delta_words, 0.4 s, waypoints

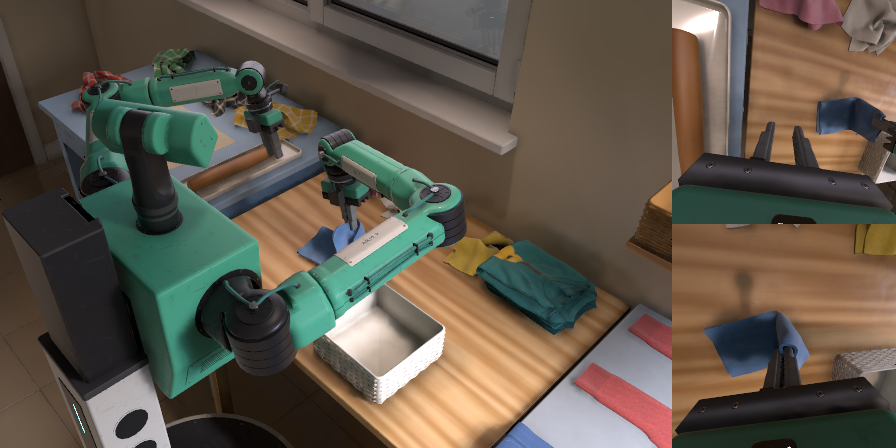R 36 1002 1261, 16 98 -13, 78 -20 -59, 3. L -164 930 1477, 24 96 -14, 64 -26 -72, 26. Base. Camera 1114, 0 62 78, 100 0 0

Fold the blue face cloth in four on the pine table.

R left 1 up 1 away 2 tipaway 0 close 3 L right 0 B500500500
